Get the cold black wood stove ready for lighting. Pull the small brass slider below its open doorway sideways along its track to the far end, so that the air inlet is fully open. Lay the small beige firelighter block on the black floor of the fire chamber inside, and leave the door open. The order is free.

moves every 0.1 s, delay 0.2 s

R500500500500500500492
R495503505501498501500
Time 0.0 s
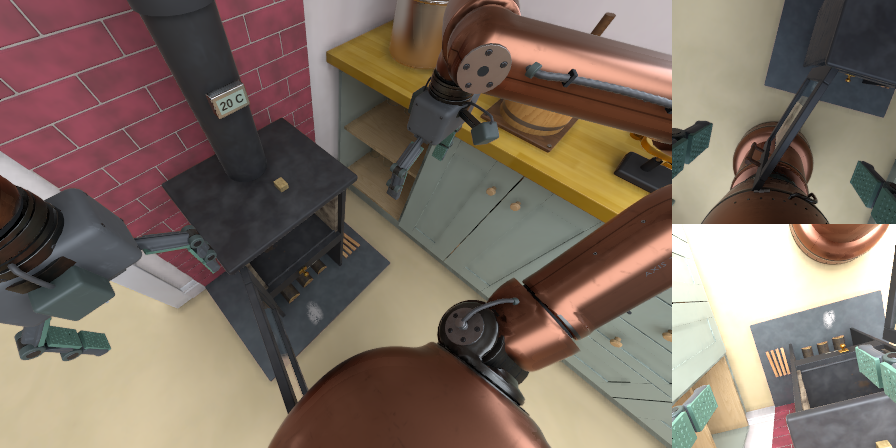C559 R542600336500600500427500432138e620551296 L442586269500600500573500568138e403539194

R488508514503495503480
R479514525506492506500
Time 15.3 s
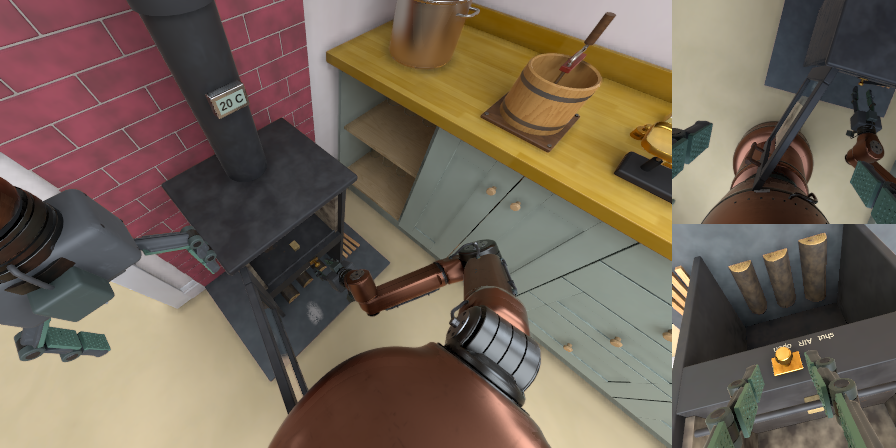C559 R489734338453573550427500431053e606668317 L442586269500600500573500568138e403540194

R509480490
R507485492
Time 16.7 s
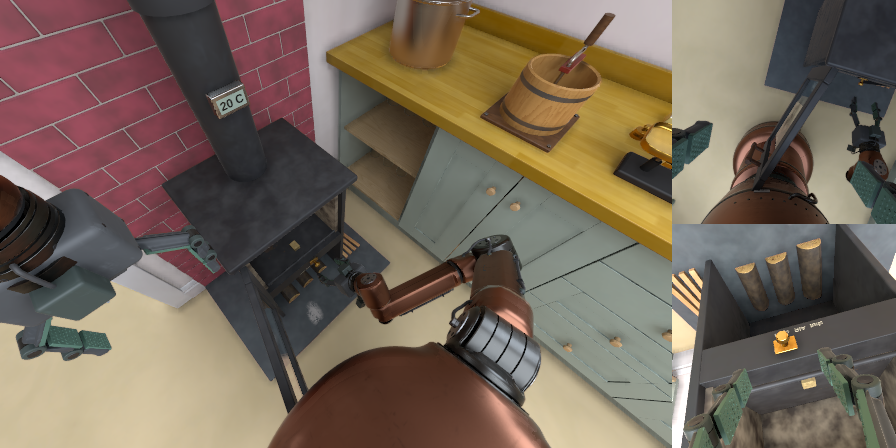C559 R495722331453573550427500432075e611663318 L442586269500600500573500568138e403540194

done
